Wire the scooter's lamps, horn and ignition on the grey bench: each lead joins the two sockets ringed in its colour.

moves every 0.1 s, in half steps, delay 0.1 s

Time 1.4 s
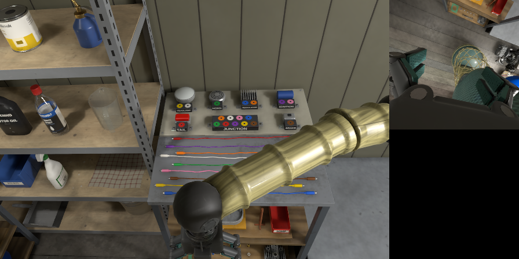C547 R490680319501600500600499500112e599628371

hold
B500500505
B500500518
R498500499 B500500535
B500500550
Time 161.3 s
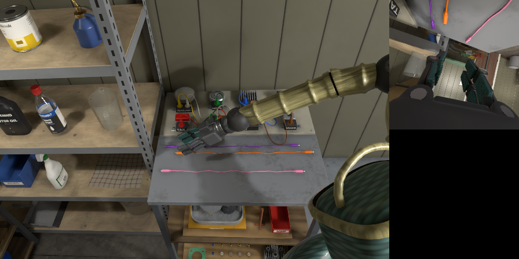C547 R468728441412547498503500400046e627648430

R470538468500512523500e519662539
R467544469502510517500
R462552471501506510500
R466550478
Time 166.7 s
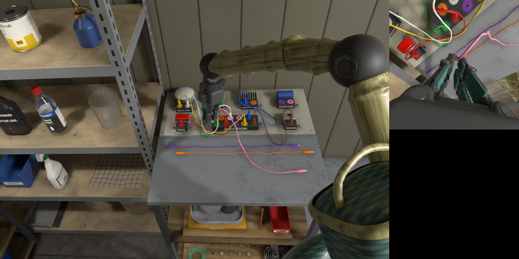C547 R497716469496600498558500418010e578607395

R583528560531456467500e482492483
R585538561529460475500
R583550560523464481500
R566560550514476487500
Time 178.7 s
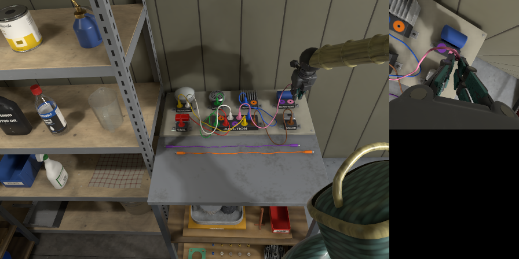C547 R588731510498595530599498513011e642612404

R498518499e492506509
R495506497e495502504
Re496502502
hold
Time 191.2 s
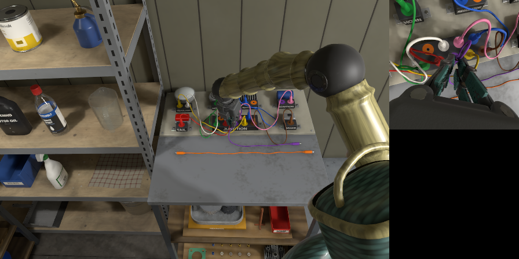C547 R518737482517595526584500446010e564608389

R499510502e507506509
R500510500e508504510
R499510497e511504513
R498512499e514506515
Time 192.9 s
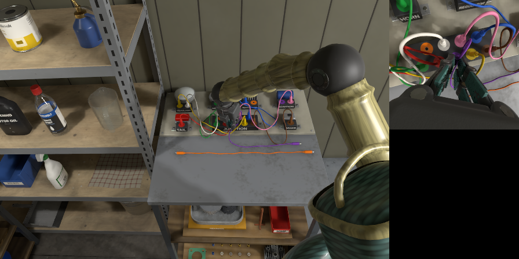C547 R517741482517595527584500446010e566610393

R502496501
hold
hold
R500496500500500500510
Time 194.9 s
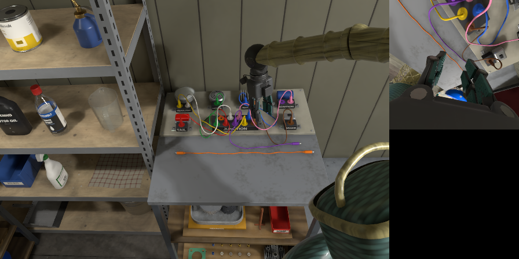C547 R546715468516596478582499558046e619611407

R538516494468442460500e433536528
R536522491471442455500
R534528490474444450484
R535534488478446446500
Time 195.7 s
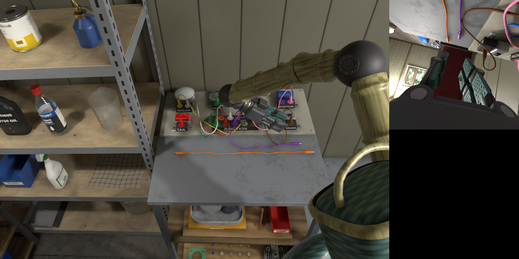C547 R563727464587548488513500599035e588624414

R540570487499488481500e437522493
R528556491500494493500e470522503
R516540496
R508522498500500500500
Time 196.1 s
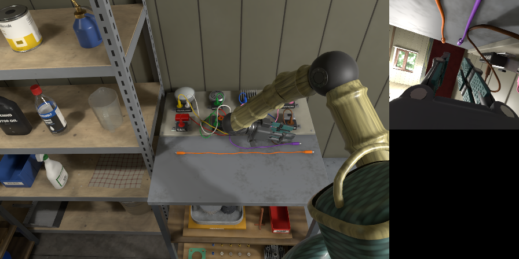C547 R571741461595531499501500600030e575629413

hold
hold
hold
R508504502500500500492
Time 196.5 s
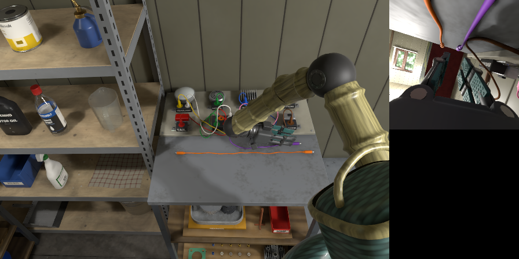C547 R572744461595531499501500600030e575631414

R517508503
R518512501
R513512501
R509516501
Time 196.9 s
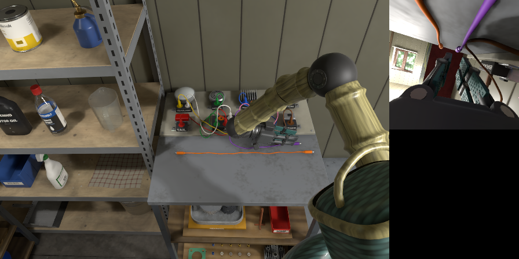C547 R575745461595531499501500600021e576631415

R507520500
R505518499500502500500
R503512499
R502506501
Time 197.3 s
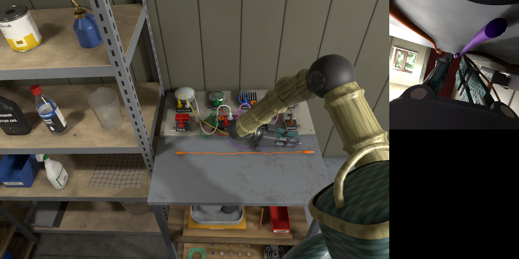C547 R577749461595531499501500600022e576634416

R502504501
R500502500502500501479e509502505
Re509502505
hold
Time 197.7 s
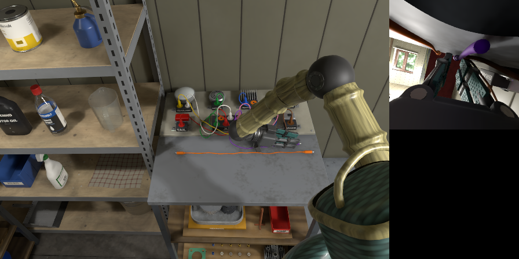C547 R577750461595531499502499600017e576634417

hold
hold
hold
R497480501
R494454503
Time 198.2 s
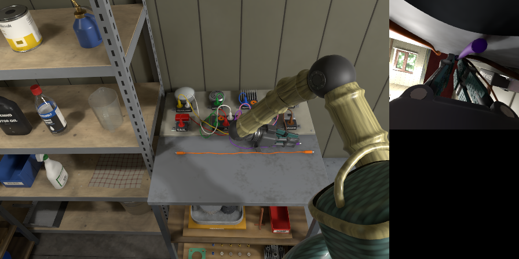C547 R577750461595531499502499600011e576634417

R492422514501504510500
R492406525501510522500e560438477
R500408539502518536500e594440486
R508422546505526547500e613452492
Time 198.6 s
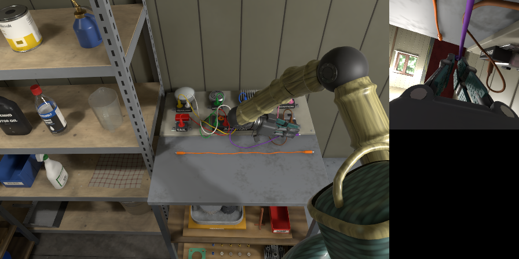C547 R575735464592538496505499600011e583624412

R511436548510530554500e623464496
R512450547513534556500e625476496
R512462547515536557500e622486497
R512472547519540555500e619494495
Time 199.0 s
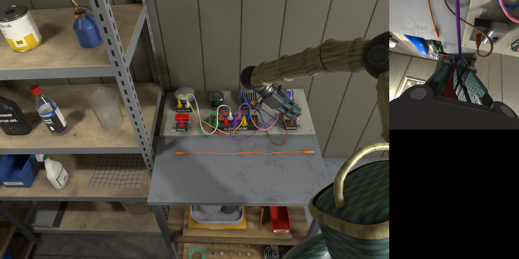C547 R577721475568571482527499596011e608616411

R510480546524542551500e613498492
R510486546527546548500
R509492544531548546500
R504498544533550543500
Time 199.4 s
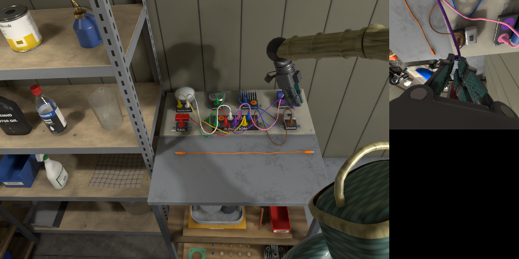C547 R579716485530593481556499583011e632615410

R500504544534552536500
R499508546536554530500
R496516546537556524500e526484476
R494522550537556519500
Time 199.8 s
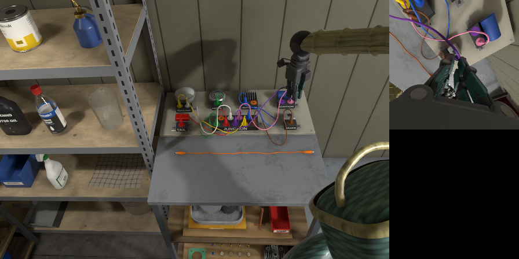C547 R580717495499600500583500556011e646613404

R493538556533556515500
R492550558529550510500
R495562548519532504500
R500564535509512501500
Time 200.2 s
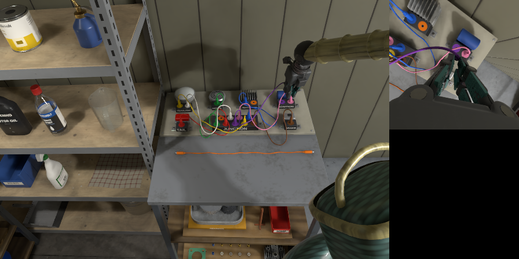C547 R579724507493596526598502519011e639609403

R504556521
R502538508
R498518499
hold
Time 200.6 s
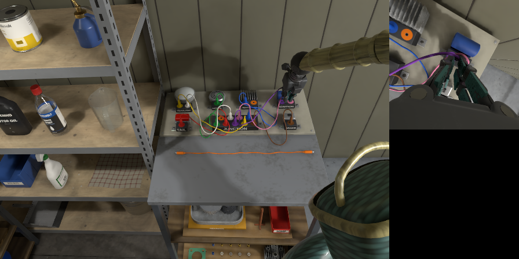C547 R579735512494595530599502513011e633613408

R500500500500502500500
Re506502501
hold
hold
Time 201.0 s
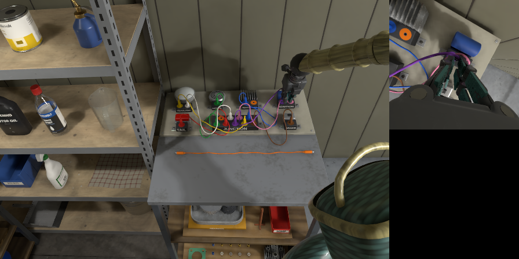C547 R579736512495595530599501513011e633614408

R498500499
R494502499
R491504499
R489504498
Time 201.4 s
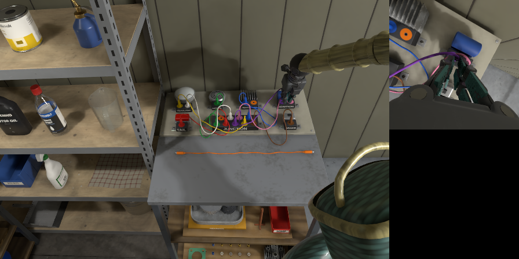C547 R578736512495595530599502513011e633614408

R490506497
R494508499
R496510500
R498510499
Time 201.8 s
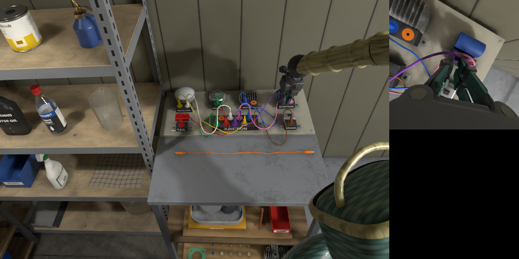C547 R577738512495595530599501513011e631614409

R500510500
R500510500
R500514500
R500516500499500502500
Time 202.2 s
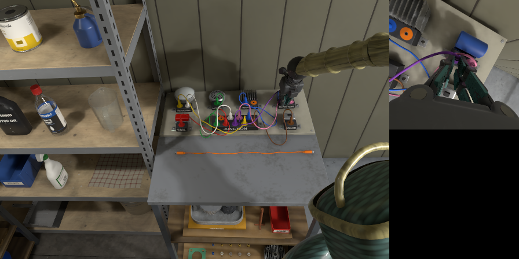C547 R576739512495595531599502513011e631615410

R500518500
R500522500
R498524499
R498528499
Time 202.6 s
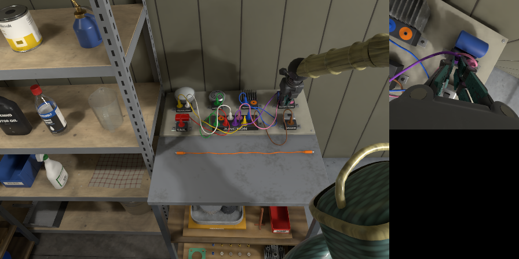C547 R577740511494595532599503513011e631615410

R499502502500500500500
hold
R500500500497500501500
hold
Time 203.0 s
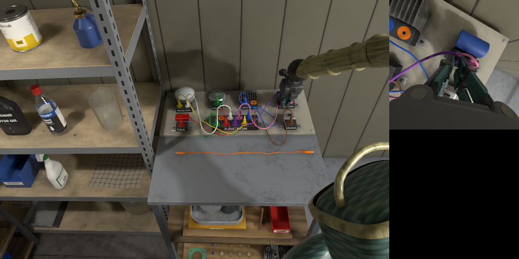C547 R577741512494595532599502512011e630615410

hold
hold
R498498499498498499500
R498496499
hold
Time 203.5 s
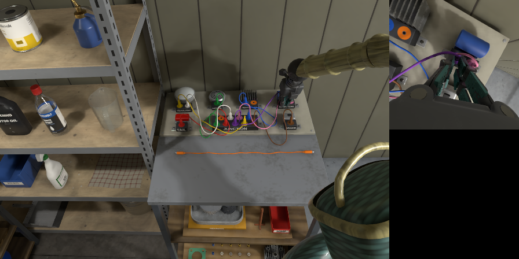C547 R577741512494595531599502513011e631615410

hold
R498496499500500500510
R497492498500500500512
R495472493
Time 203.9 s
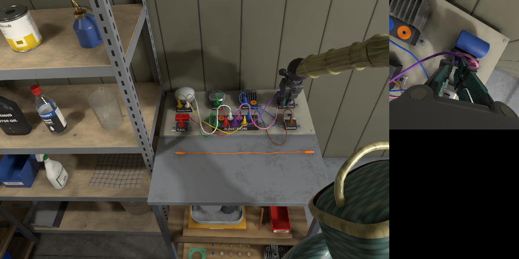C547 R576741512494595531599502513017e631615410

R491452483500500500505
R471432467500502500500
R447422453496508500506e476450458
R424430444488524500500e447458464
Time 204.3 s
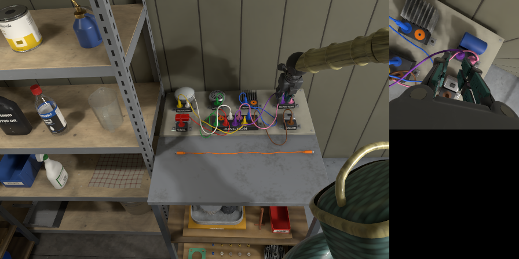C547 R572729506494595531599502512031e630609405

R411448443479540500505e417470475
R403466448474548501500e409486489
R403476452470552503506e417500500
R408484455468554507500e431514511
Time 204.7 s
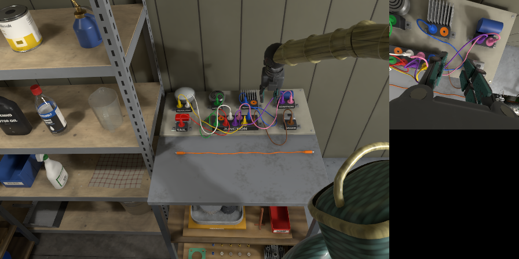C547 R553718495501599517598502481043e615602399

R409488458467556513500e449520516
R411494462467556518500e466526522
R413498463467554520500e483528525
R413502463466552526500
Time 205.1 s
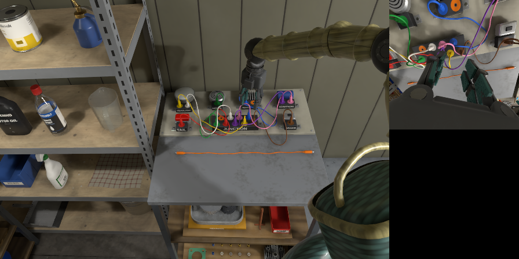C547 R533716486493600494582502442046e603605401

R415504464467552532500
R419506464469550537500
R422510463471548541500
R422514464475548546500
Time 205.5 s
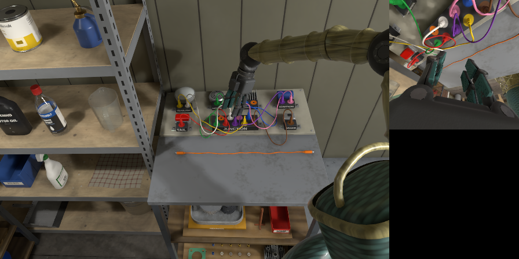C547 R515717477465591479554501416046e604611406

R421520461479546548500
R422524459481544552500e595560548
R426528459485540554500
R441528466492532546500
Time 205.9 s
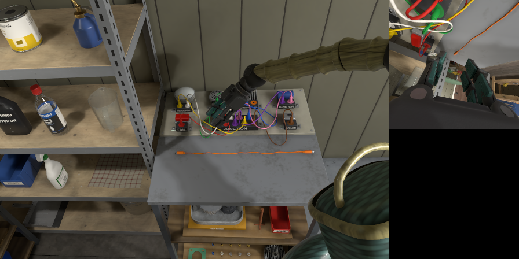C547 R497722468430569484523501403046e619619414

R452528472494526538500
R453526473496522535500
R460528477497518529500
R464530482500514523500
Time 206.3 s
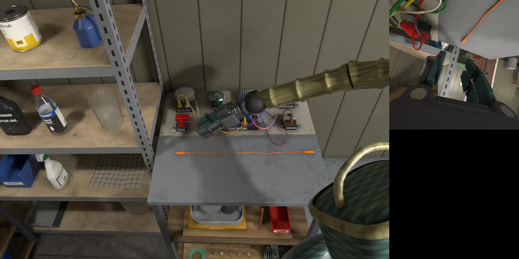C547 R486728461412548496504500400046e636641426

R464530482501512522500
R465530480500510521500
R466534483499510518500
R459544483500506512500
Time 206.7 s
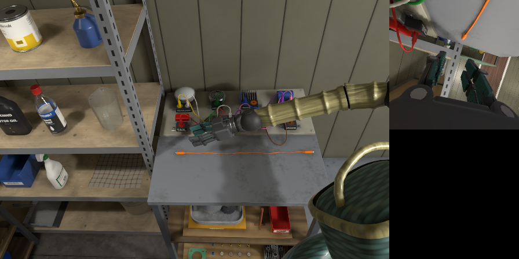C547 R478734457406534504496500400046e643668434

R456554484
R467546490501502503500
R481532496
R494514499
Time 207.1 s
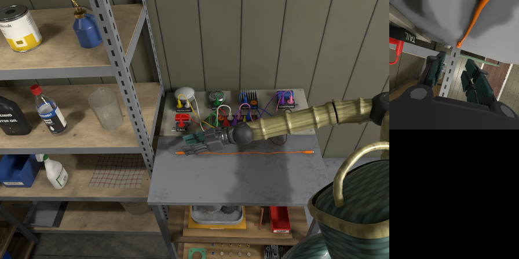C547 R470743454405531506494500400046e640688438

hold
hold
hold
R492506502500498500476
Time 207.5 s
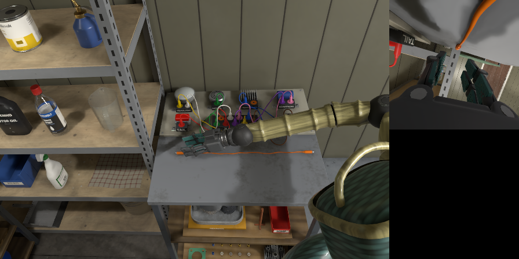C547 R469745454405531506494500400046e639691438

R483512502
R481514501
R484514500501498498500
R488516500
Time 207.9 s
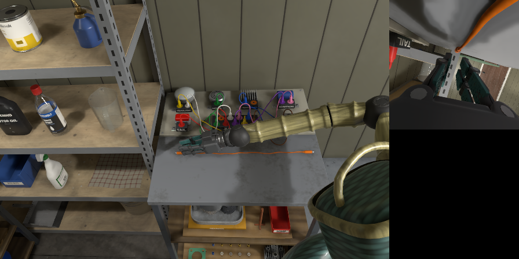C547 R466747454405531505495500400022e636693439

R493520500
R495518501
R497510501
R498506499
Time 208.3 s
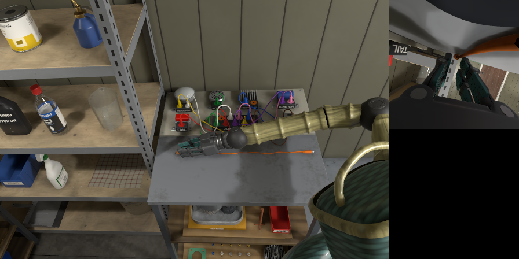C547 R465751454405531504496500400022e634695439

R498506499
hold
hold
R497504501498500499478
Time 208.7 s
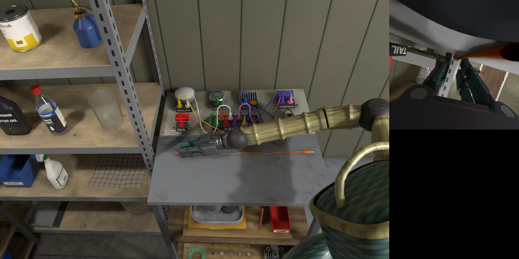C547 R465751454405531504496500400022e633696439

hold
hold
hold
R500504500
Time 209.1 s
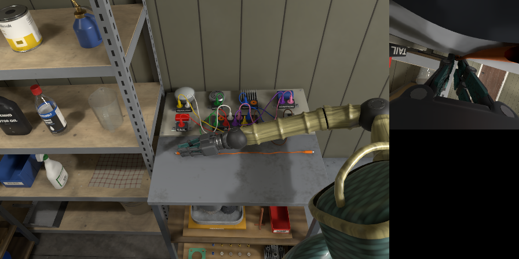C547 R464751454405531504496500400011e633696439

hold
hold
R504480500
R511456502
R516436505500500493500
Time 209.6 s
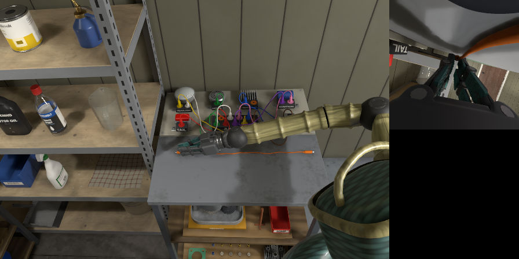C547 R465748455405531504496500400011e634695439

R518432508499500486500
R517434510498502483500
R513446510499504481500
R512458512499504478500
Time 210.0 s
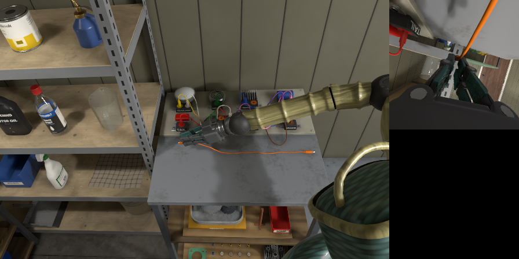C547 R469735457408540505494499400011e632669436

R510466515498504476500
R510468515497504473500e423348434
R511470513497504473500
R513472514498506471500
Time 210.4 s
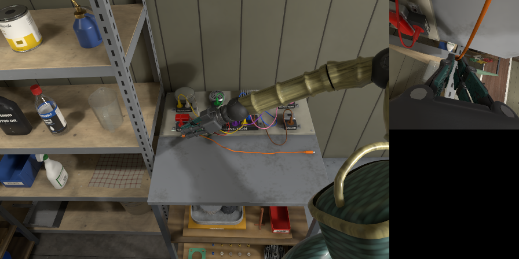C547 R472727460417555507491499400011e620637425

R514472520498508464500e379370397
R514472524495510458500e364386388
R514474527493510457500e362412391
R520478533492512451500e357442400
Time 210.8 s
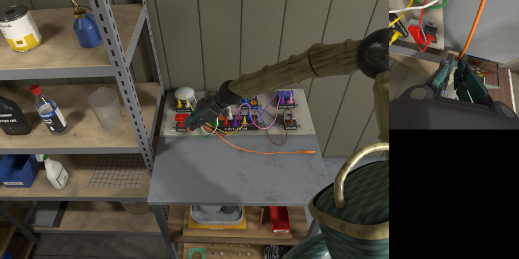C547 R475721465435575509485499401011e597611405

R525482540490514446500e363476418
R528486547487518439500e376512451
R535494555483522434500e401546495
R543504565478526434500e426578540
